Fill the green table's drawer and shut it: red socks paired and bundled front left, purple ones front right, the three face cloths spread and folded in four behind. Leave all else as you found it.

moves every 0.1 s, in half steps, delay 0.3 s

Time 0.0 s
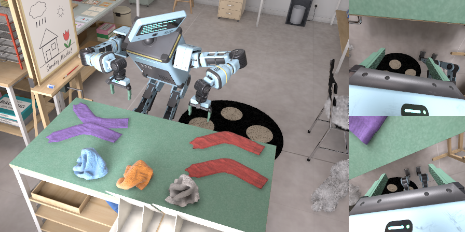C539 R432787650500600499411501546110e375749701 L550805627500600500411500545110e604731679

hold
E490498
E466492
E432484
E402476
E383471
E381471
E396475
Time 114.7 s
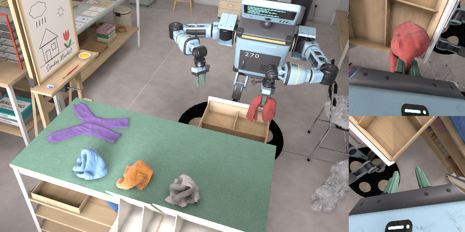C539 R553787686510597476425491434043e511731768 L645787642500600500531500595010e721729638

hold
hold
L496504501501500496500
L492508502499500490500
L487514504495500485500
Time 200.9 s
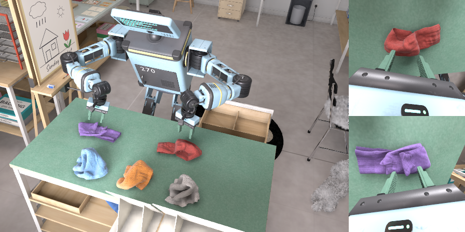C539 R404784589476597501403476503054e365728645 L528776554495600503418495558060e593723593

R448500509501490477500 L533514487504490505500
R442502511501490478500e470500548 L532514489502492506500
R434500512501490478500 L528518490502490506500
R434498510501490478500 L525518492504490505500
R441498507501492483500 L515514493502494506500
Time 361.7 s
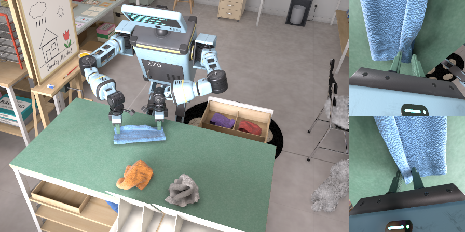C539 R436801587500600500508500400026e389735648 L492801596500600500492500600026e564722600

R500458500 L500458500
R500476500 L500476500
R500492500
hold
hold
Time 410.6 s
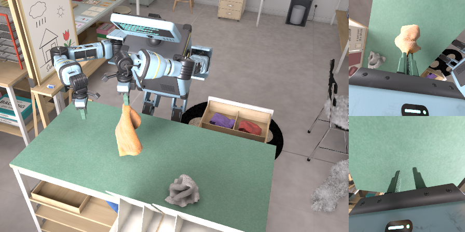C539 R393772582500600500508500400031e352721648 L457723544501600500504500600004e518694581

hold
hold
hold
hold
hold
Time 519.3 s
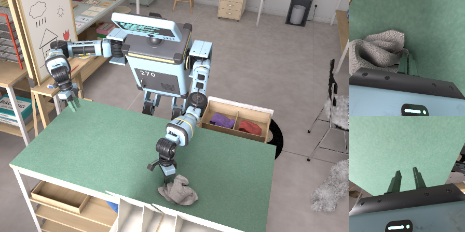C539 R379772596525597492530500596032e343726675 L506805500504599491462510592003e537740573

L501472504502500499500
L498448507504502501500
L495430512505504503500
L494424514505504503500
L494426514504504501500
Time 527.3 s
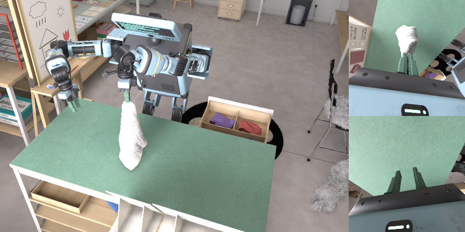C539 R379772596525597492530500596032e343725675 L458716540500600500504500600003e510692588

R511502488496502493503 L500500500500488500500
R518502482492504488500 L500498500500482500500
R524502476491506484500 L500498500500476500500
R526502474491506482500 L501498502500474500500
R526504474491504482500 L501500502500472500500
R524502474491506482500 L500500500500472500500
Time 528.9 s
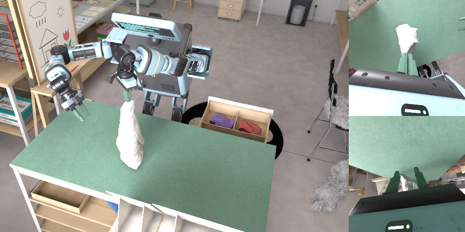C539 R396774579558575468543505590038e344732672 L458715540500600500444500583003e510692588

R522502475491506482503 L498500501500472500500
R522500475491506484500 L500500500500474500500
R524500474491506484500 L501500502500474500500
R524500474491506482500 L502500499500472500500
R522500475491506482500 L500500500500472500500
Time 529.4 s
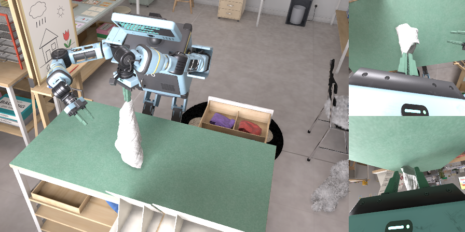C539 R403774572568561459548505588041e345737670 L458715540500600500424500565003e510691588

R520500476491506482500 L500500500500474500500
R522500475491506482500 L500500500500474500500
R524502474491506484500 L500502500500472500500
R522500475489506484503 L500504500500472500500
R522500475491506482500 L500508500500474500500
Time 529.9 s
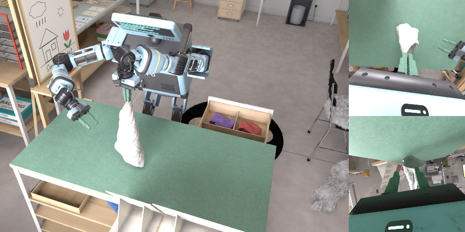C539 R409774565575545451554503584041e347742667 L458715540500600500410500544003e510691588

R520500476491506482500 L500512500500474500500
R522500475491504484500 L500514500500474500500
R521500477491504484500 L500514500500474500500
R517500481492504486500 L500512500500478500500
R511500487495504491500 L500510500500484500500
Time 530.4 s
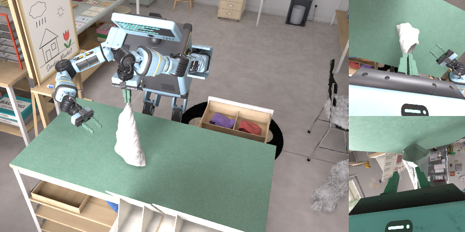C539 R415774558578528443558502581044e350751664 L458718540500600501402500519003e512692587

R507500494496502495500 L500504500498492501500
hold
R500500500 L500500500500500500500
hold
hold
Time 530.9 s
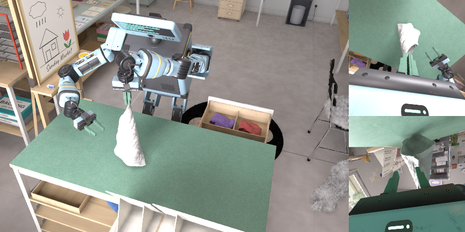C539 R418774554578517440561500579044e354758661 L458720540500600500400500504003e514694585

hold
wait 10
R509500510500506500500
R518500520500512500496
R528502525500518500500
R532504526499524498497
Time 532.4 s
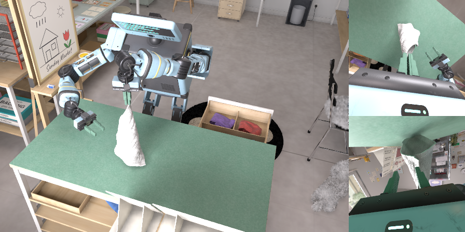C539 R418774554578517440561500579044e354758661 L458720540500600500400500505003e514694585

R533502522499526498500
R532500516498526499500
R527500507498526499500e492448473
R523502500499526498495e501464466
R523506493500520500500e507476460
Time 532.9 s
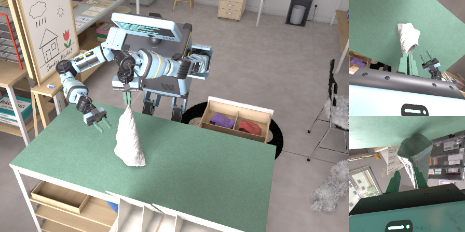C539 R426775560566516427574500567037e350753666 L458720541500600500400500505003e514694585

R523506487500512500496
R524502474500506500500
R524502468
R518502470
R512502476
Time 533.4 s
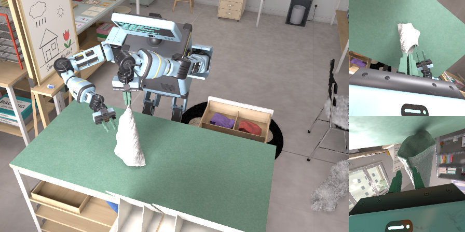C539 R434775559551514415586500551028e351745657 L458720540500600500400500505003e514694585

R506500486
hold
hold
hold
hold
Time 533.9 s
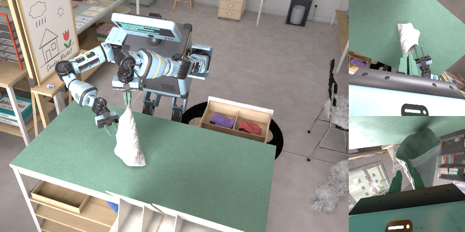C539 R438775553550514415586500551028e355745650 L458720540500600500400500505003e514694585

R500500494
R502502487
R507502479
R507504475
R509502473
R509502473
R509500479
R506500486
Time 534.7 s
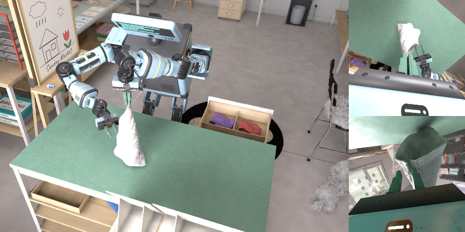C539 R439776549550514415586500551028e357746647 L458720540500600500400500505003e514694585

hold
hold
hold
hold
hold
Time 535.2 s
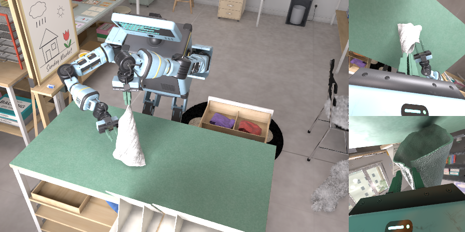C539 R441776544550514415586500551028e359746643 L458720540500600500400500505003e514694585

hold
hold
R504502501498500501483
R509502504498500501472
hold
R504500501
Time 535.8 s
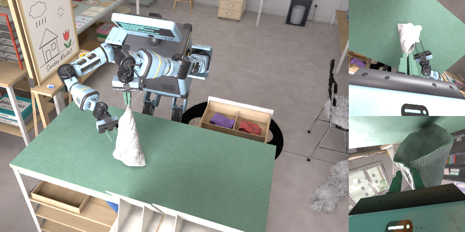C539 R441776544550514415586500551027e359746643 L458720540500600500400500505003e514694585

R502500501
hold
hold
hold
hold
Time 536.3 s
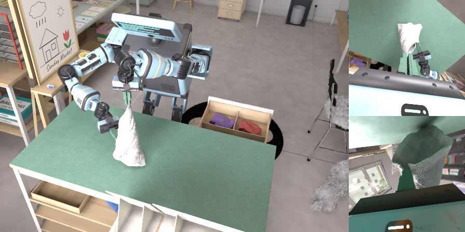C539 R442776544550514415586500551000e360747642 L458720540500600500400500505003e514694585

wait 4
R495500510 L500498500
R490500522500500500510
R482498530499500498507 L501496502
R476496534 L501494502
R471496531 L500492500500498500500
R471496523500498500506 L498492501
R469492517500490500500 L500492500
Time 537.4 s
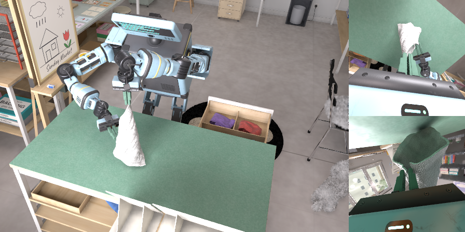C539 R440776548550513415586500551010e357747646 L458720541500600500400500505003e514694585

R470488513500480500515 L500490500
R469488507500476500500 L500490500
R468488503500478500509 L500490500
R464486498500478500500 L500490500
R463482494500478500505 L500488500
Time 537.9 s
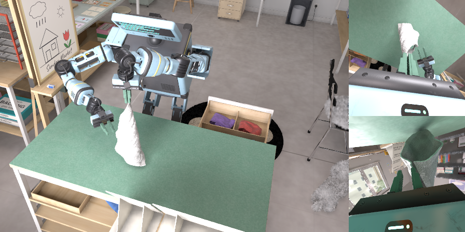C539 R432774555557513419582500557026e352748657 L458717541500600500400500504003e512693586

R469484492500482500500 L500490500
R477486492499488498500 L500494500
R488492495499494498500 L500496500
L500498500
hold
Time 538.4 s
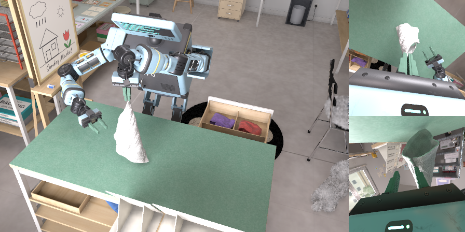C539 R422771554571514431569500572040e353758663 L458715541500600500400500504003e510691588

hold
hold
hold
hold
hold
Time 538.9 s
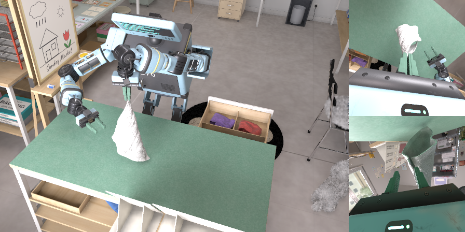C539 R420770553573513433567499574040e353759663 L458714541500600500400500504003e509691589

hold
hold
hold
hold
hold
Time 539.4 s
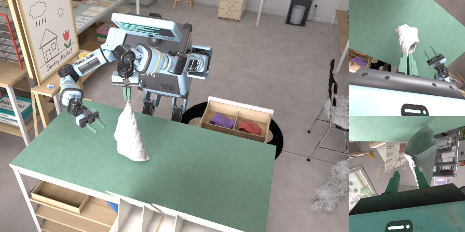C539 R420770553573513433567499574040e353759663 L458714541500600500400500504003e509691589

hold
hold
hold
hold
hold
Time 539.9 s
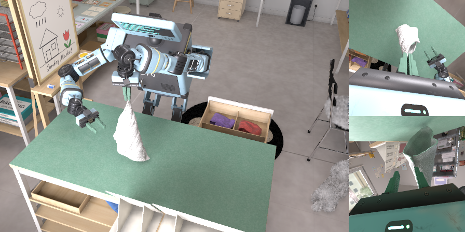C539 R420770553573513433567499574040e353759663 L458714541500600500400500504003e509691589

hold
hold
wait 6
R506502507499506504500
R515502515497512505495
R515502515495516505500
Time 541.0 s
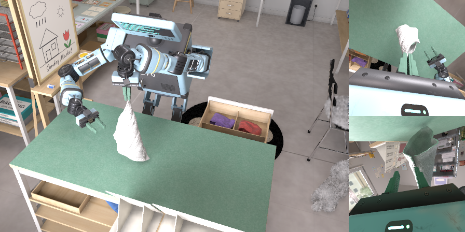C539 R420770553573513433567499574040e353759663 L458714541500600500400500504003e509691589

R516502512495516505500
R515500510497516505500
R515500510497516505497
R512500507495518505500
R512502505496518507500
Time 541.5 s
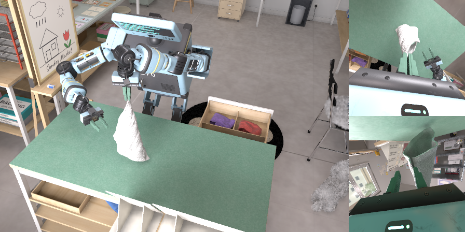C539 R424770556565514425575505566035e351753665 L458714541500600500400500504003e509691589

R511504503496520507497
R514504498496524509500
R517506493497526511500
R520504488498518507500
R522504481499508502495
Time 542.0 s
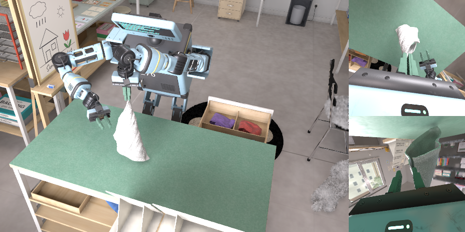C539 R428769558551514415584512552029e349736658 L458714541500600500400500504003e509691589

R520504469 L500500500
R516504462
R513504465
R509502474
R504500486
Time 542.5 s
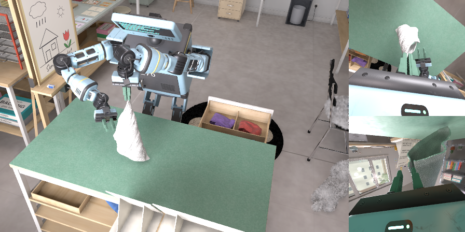C539 R433771553538514409590517540024e354734647 L458714541500600500400500504003e509691589

hold
hold
hold
R501500496
R504502491
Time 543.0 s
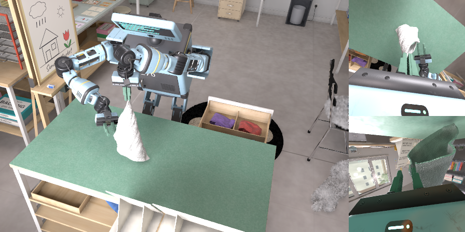C539 R435771547538514409590517540024e357734642 L458714541500600500400500504003e509691589

R506502486
R509502481
R509504479
R509504481499500502500
R506502484
R503502489500502500500
